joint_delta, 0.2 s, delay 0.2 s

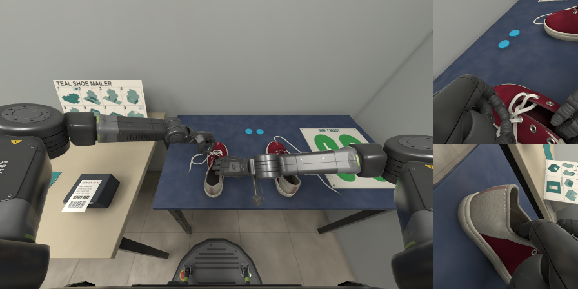R joints 83 42 -110 120 35 -37 13, 413 -54 55, 42 -6 -91, 13 99 0, 96, tips 15 -12 123, 21 105 124, 4 107 125, -13 107 122, -28 105 102. L joints 94 31 -116 93 78 -24 41, 511 31 77, -15 -23 -96, -82 58 -1, 0, tips 18 -39 107, 19 -51 108, 7 -43 68, -10 -41 60, -22 -40 54. Torso joints 275. Base. Head 0 46. Camera 100 0 602, 66 0 -76, 0 -100 0

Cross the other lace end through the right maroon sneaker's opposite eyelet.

R500500500500500499500500t500501500i500500500m500499500r500500500l500500500 L484506514544305499564500t500497499i500503498m500500500r500500500l500500500 B500500500
